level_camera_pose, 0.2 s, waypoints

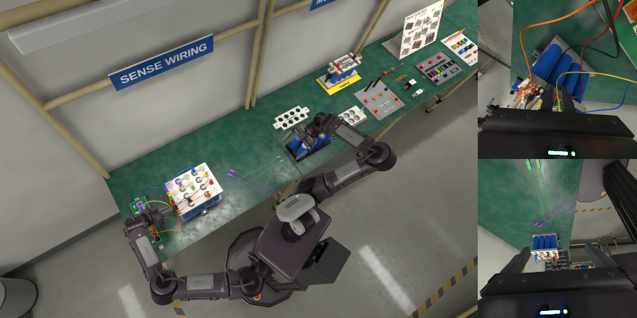R 352 1275 661, -57 74 -35, 53 0 -85, 110. L -260 1407 365, 54 66 52, -83 34 43, 14. Base. Camera 1560, 6 91 42, 100 -7 0
R588819415443574465553500415110 L435852341554566552417534543014 B500500500

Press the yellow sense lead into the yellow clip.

L435853341556565551418535546014
